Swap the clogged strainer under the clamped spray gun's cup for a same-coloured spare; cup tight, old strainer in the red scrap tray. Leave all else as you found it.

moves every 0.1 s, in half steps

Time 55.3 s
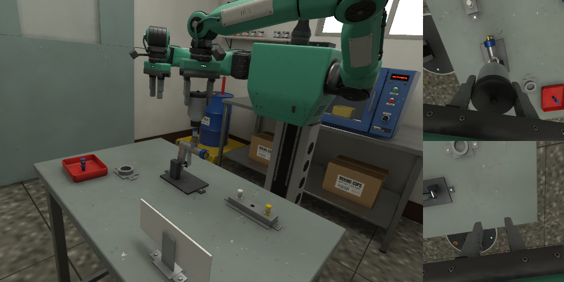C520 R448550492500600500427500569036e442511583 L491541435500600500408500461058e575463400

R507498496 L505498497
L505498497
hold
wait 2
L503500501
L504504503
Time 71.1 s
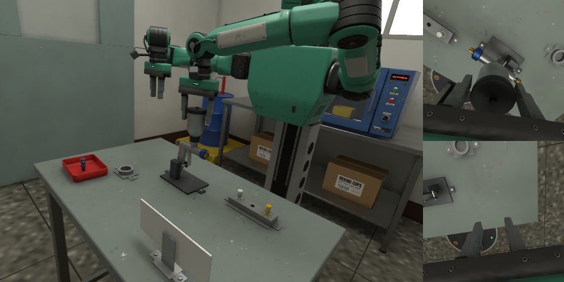C520 R449550491500600500427500569036e442511582 L491554435500600500403500523069e572476394

L502498499498394501500
L502498499498414501500
L503498501500440500500
L504498500500470500500
L504498500500490500500
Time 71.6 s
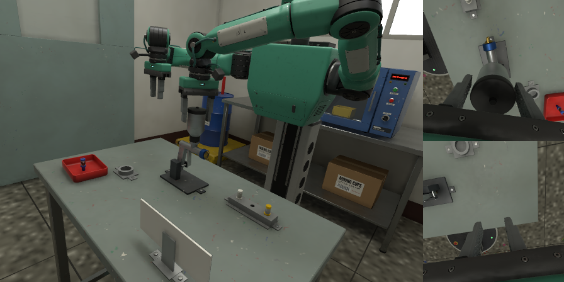C520 R449550491500600500427500569036e442511582 L491554434500600500409500458069e572471396

hold
L503498501
L503498501500504500480
L503498501500524500500
L503498501500550500500e497514495
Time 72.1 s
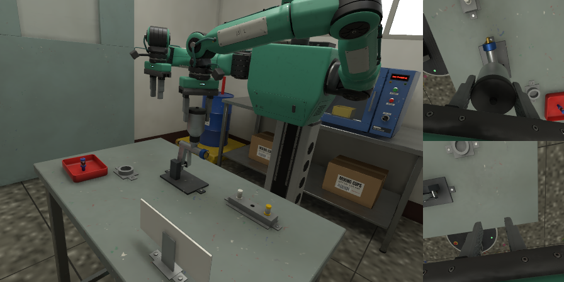C520 R449550491500600500427500569036e442511582 L491554435500600500407500463058e572472396

L502498499501576502500
L502498499501596502500e498528488
L502498499500604500500
L502498499500608500500e497528490
L503498501503608501500
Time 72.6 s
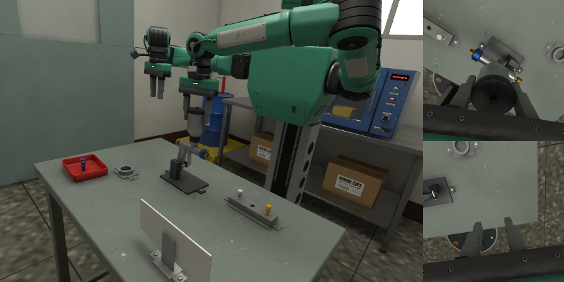C520 R449550491500600500427500569036e442511582 L491554435500600500411500545058e572478393

L503498501503606501500e497528490
L502498499501608502500
L502498499501608502500e498524492
L502498499501608502500
L503498501503606501500e497522495
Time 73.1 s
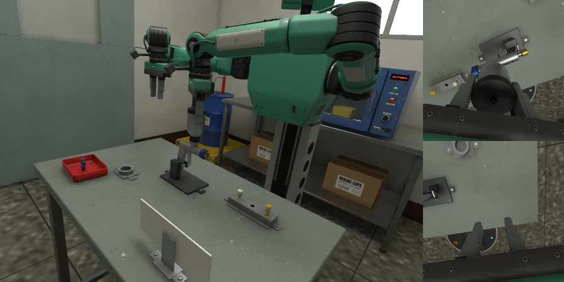C520 R449550491500600500427500569036e442511582 L491554434501600499487501599058e572484391

L503498501503608501500
L503498501503608501500e499522494
L503498501503608501500
L503498501502608499500
L503498501502608499500e496520497
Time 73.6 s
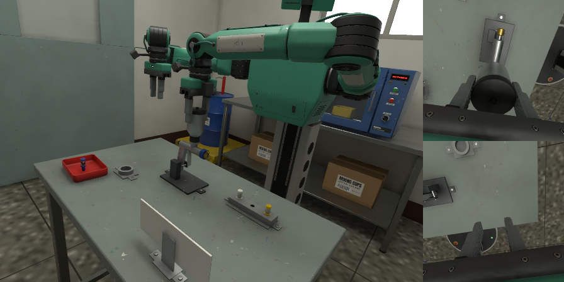C520 R449550491500600500427500569036e442511582 L491554434500600499575501566058e572489389

L503498501504608498500
L504498500504608498500e496518497
L504498500502608499500
L504498500501608497500e494514501
L504498500501606497500
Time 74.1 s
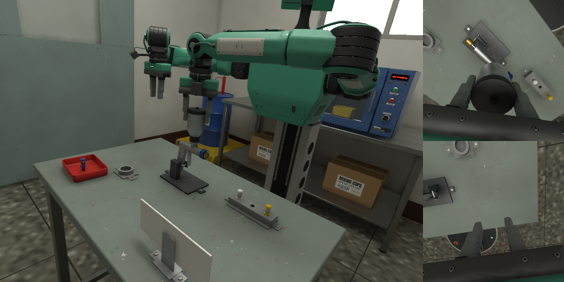C520 R449550491500600500427500569036e442511582 L491554435499600500597501474058e572493388

L504498500499606498500
L504498500500608500500e494514501
L504498500500608500500
L504498500500606500500e496512500
L503498501500588500500
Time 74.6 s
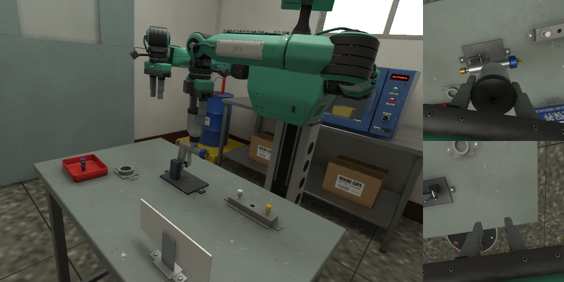C520 R449550491500600500427500569036e442511582 L491554435500600500534500406058e572497387

L503498501500568500500
L503498501500538500500
hold
hold
hold
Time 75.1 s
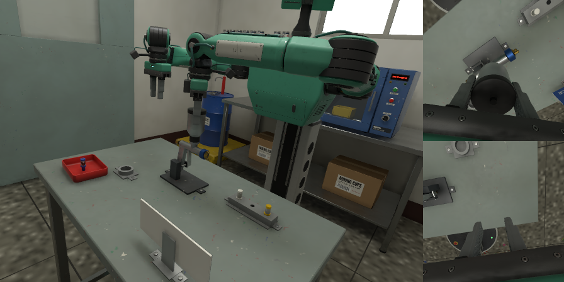C520 R449550491500600500427500569036e442511582 L491554435500600500503500400058e571498387

L504498498500478500511e497492504
L504498498500454500500
L503498501500424500500
L503498501500402500500e496490505
L504498500498390501500
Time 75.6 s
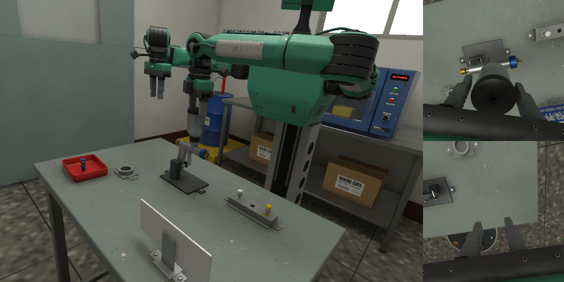C520 R449550491500600500427500569036e442511582 L491554434500600500551500414069e572496388

L504498500498388501500
L503500501500386500500e497490504
L503498501500386500500
L503496501499388498500
L503498501499388498500e497486506
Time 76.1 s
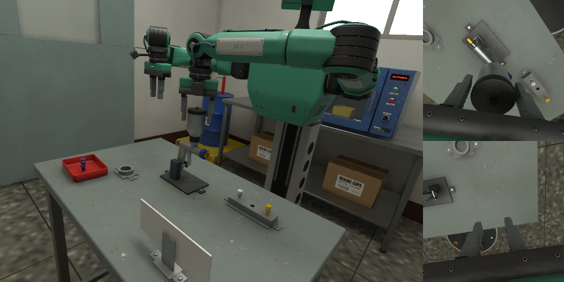C520 R449550491500600500427500569036e442511582 L491554435500600500600500499069e572493388

L504500498500386500500
L504498498500386500500e500482504
L504496500500388500500
L503498501500388500500
L503498501500388500500e497486506
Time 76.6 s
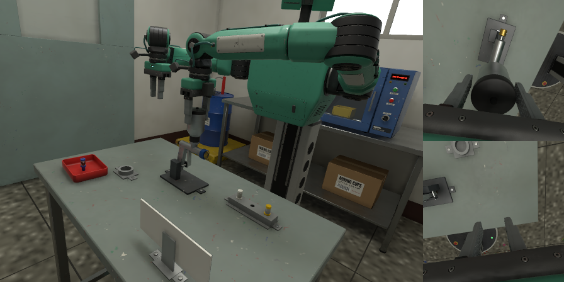C520 R449550491500600500427500569036e442511582 L491554434500600500553500585069e572488389

L503498501499386498500
L503498501497386499500e499480507
L503498501498388501500
L503498501500388500500e499476510
L503498501500388500500
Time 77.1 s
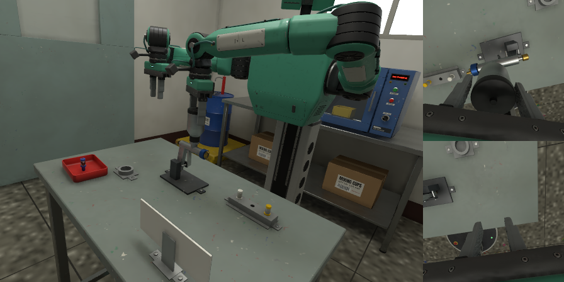C520 R449550491500600500427500569036e442511582 L491554435500600500455500589069e572483391

L504498498500386500500
L503498501500388500500e499480510
L504498500500386500500
L503496501498392501500
L503498501498412501500e497480511
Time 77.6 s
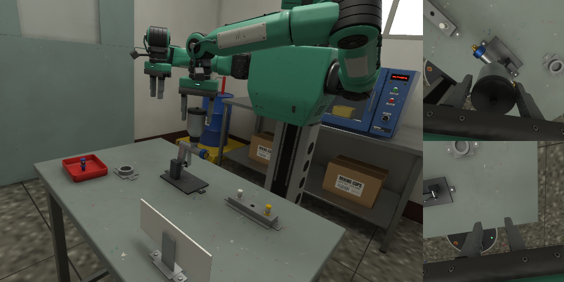C520 R449550491500600500427500569036e442511582 L491554434500600500400500508069e572476394

L503498501500438500500
L504498500500468500500
hold
hold
hold
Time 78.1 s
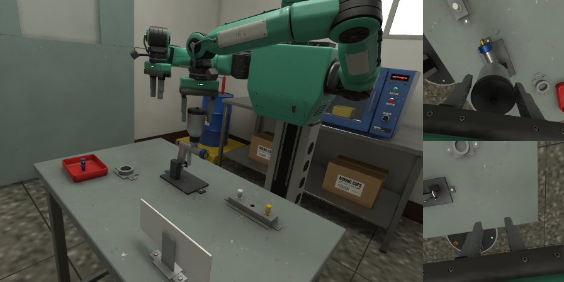C520 R449550491500600500427500569036e442511582 L491554434500600500402500479069e572474395

L503498501500530500480
L503498501500560500500e497518495
L502500499500584500500
L502500499501598502500e497526490
L502500499503604501500
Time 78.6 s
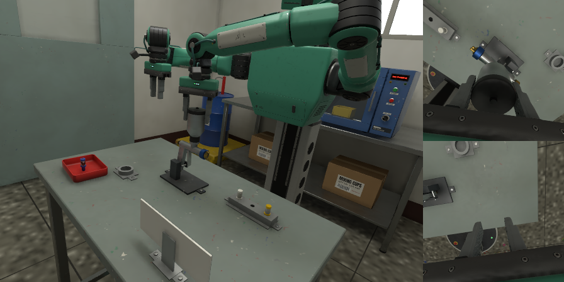C520 R449549491500600500427500569036e442511582 L491554435500600500406500534058e572478393

L502500499501604502500
L502500499501604502500e496524493
L502500499501606502500
L502500499503604501500
L502500499503604501500e498526492
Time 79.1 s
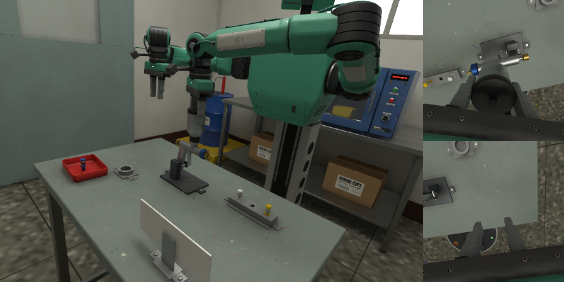C520 R449550491500600500427500569036e442511582 L491554434501600499473501596058e572484391

L503500501503604501500
L503500501503606501500
L503500501503606501500e499522494
L503500501503604501500
L503500501502604499500e498520496
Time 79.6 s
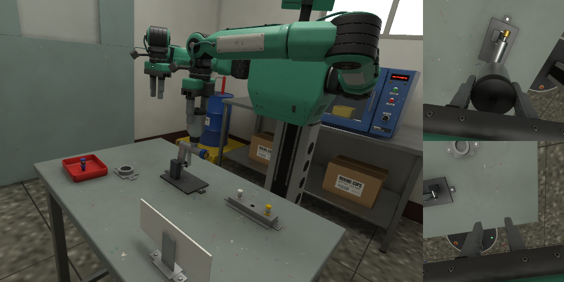C520 R449550491500600500427500569036e442511582 L491554434500600499562501578058e572489389

L503500501502602499500
L503500501504592498500e498520496
L503500501504582498500
L504500500501576497500
L504500500501574497500e497512499
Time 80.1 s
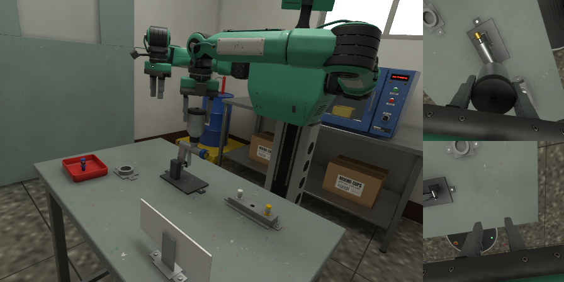C520 R449550491500600500427500569036e442511582 L491554434499600500600501508058e572493388

L504500500501568497500
L504500500501558497500
L504500500499550498500e495506503
L504500500499546498500
L504500500499542498500
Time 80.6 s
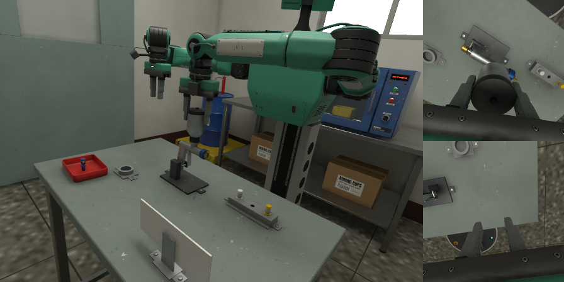C520 R449550491500600500427500569036e442511582 L491554434499600500591501458058e572494388

L504500500499536498500
L504498500499530498500
L504498500499526498500
hold
L505500502500508500500
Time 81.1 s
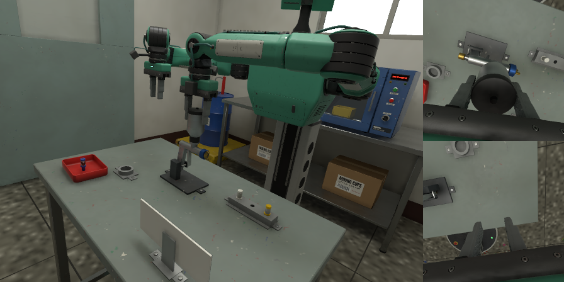C520 R449550491500600500427500569036e442511582 L491554434500600500579500439058e572496388

hold
hold
L504498500500500500500
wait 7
L504498500500500500533
L504498500500502500500
hold
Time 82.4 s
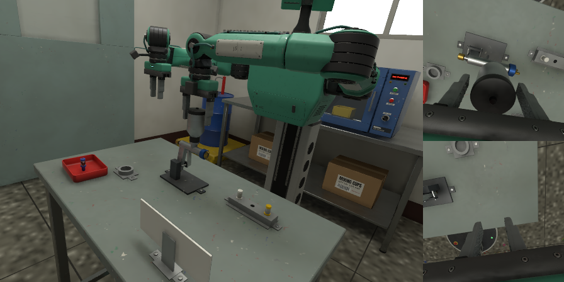C520 R449550491500600500427500569036e442511582 L491554434500600500579500438088e572496388

L503498501500502500500
L501496502
L501486502
L503470501
L504446500
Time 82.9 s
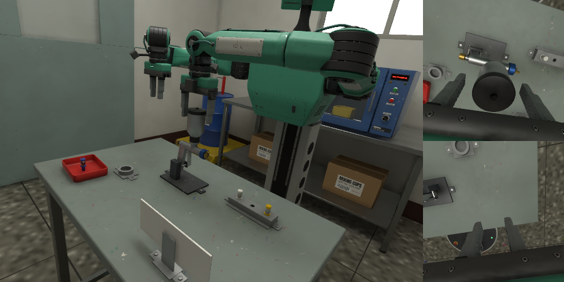C520 R449550491500600500427500569036e442511582 L491552434500600500578499437090e572495388

L506424499
L510412492e509458504
L519412485e520458498
L534426470e536466487
L545448462e544476480
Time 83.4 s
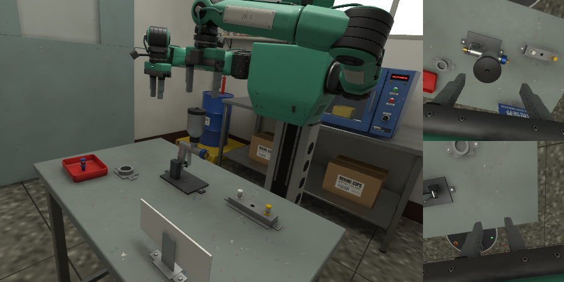C520 R449550492500600500427500569036e442511582 L495531431500600499578500438090e576485388

L540468464
L527480478
L514492492
hold
hold
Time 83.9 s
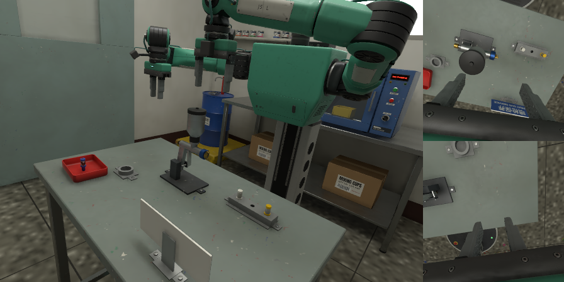C520 R449550491500600500427500569036e442511582 L500527426500600500578500438090e582483385

hold
hold
hold
hold
hold
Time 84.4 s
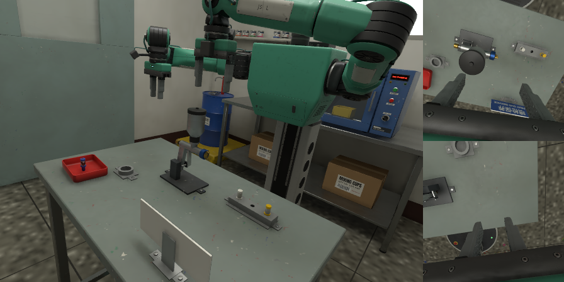C520 R449550491500600500427500569036e442511582 L500527426500600499578499438090e582483385

hold
hold
hold
hold
hold
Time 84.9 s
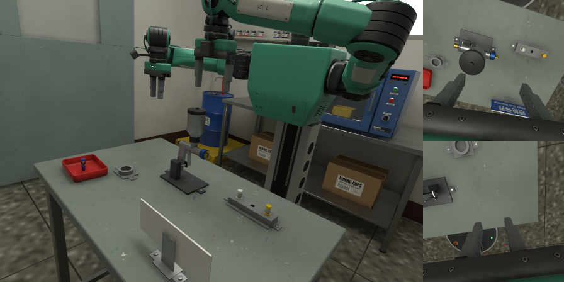C520 R449550491500600500427500569036e442511582 L500527426500600499578499438090e582483385

done
